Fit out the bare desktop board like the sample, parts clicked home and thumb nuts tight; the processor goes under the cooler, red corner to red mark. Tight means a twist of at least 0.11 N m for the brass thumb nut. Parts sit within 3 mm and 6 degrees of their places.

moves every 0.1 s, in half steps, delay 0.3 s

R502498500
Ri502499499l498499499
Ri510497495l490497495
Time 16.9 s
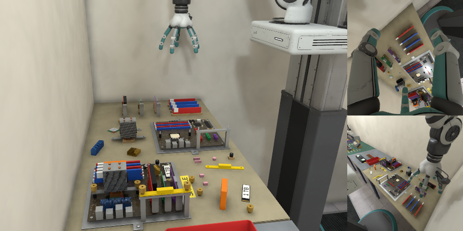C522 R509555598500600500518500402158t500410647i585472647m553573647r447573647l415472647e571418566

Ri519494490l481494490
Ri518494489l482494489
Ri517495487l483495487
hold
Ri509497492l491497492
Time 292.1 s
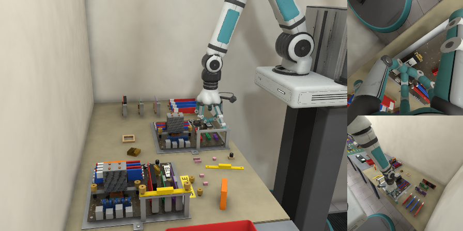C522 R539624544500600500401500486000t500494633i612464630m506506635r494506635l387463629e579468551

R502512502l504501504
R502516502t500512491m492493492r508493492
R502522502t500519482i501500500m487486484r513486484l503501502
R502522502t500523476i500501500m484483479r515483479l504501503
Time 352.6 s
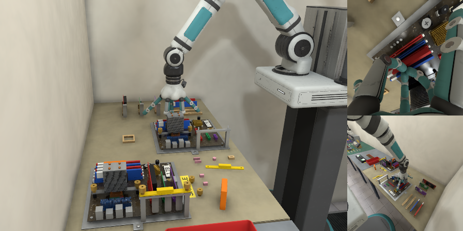C522 R501616538500600500515500401001t500493633i612463630m506506634r493507634l388463630e567476549

R502512502t500503499i494502505m496498497r504498497l507502506
R502510502t500502499i494502505
R502514502i494502505l499500499
R502518502
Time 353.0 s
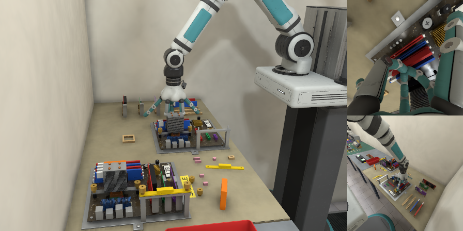C522 R501618538500600500515500401000t500494632i608465634m506505633r494505633l395466636e565477548

R502522502i498501502m496499499
R502522502i500500499r503499499
R502522504t500501500i502499498
Ri503499498m496500500
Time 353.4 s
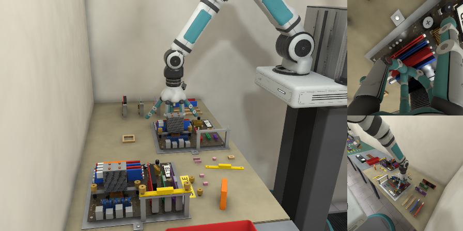C522 R501619538500600500515500401000t500495631i603467638m507504632r494505632l397467638e565477548

Rr503500500
hold
R502504504
R502474508500500500500m496500500
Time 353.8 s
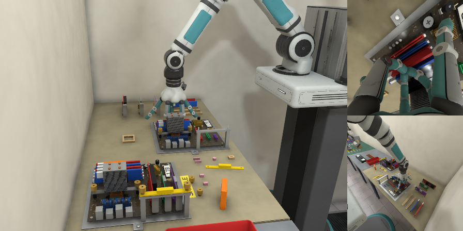C522 R501619538500600500515500401000t500495631i603466638m507504631r494505631l398467638e565478548

R505452524t500499500i503499497m497501500r502501500l497499498
R510446552t500495500i504499497m499503499r500503499l496498497
R515458581t500491500m502507499r498506499l491497492
R518474605498500500500t500491501m503507500r497507500
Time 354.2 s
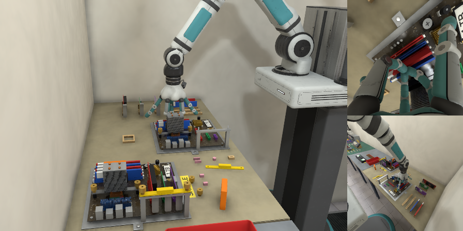C522 R501614540500600500515500401000t500494632i604466637m507506633r494506633l397467638e568475550

R519486619i504499497r498505500l493498494
R521494625t500498500i504499496l494498494
R519498625500500498500i504499496m500501500l496499496
R521502623i504499496l497499497
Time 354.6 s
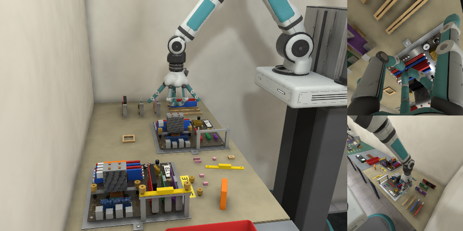C522 R505608561499600498515498401015t500484633i608465634m509513633r491513633l391465633e574470560

R520506613500500500500r500499500l498499498
R516510599500498500500m500499500
R511518572t500501500l497499497
R508528540
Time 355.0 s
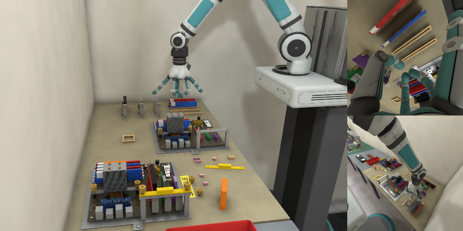C522 R509608588500600497515497401016t500484632i612464630m509513633r491514632l390464632e575470571

R505524516
R502510504
hold
hold
